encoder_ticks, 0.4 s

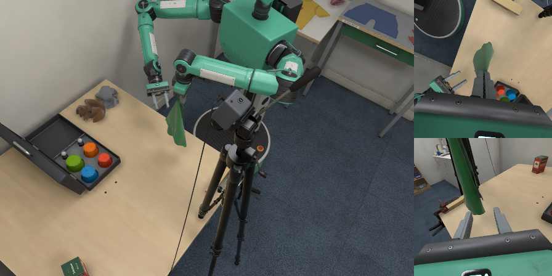R joints 74 48 -96 109 -64 7 -43, 592 -37 225, 35 89 -31, 93 -37 -1, 44. L joints 120 29 -108 92 -63 87 0, 595 119 420, -1 -1 -100, 85 52 -1, 2. Torso joints 622. Base. Camera 1176 810 1418, -44 -39 -81, -76 64 11
2888,2596,957,3294,1319,2124,1554,44,3417,2378,824,3098,1326,3041,2045,2,622,0,0,2048

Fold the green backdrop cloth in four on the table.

2888,2596,957,3293,1319,2124,1554,44,3417,2378,824,3098,1326,3041,2046,1,622,0,0,2048
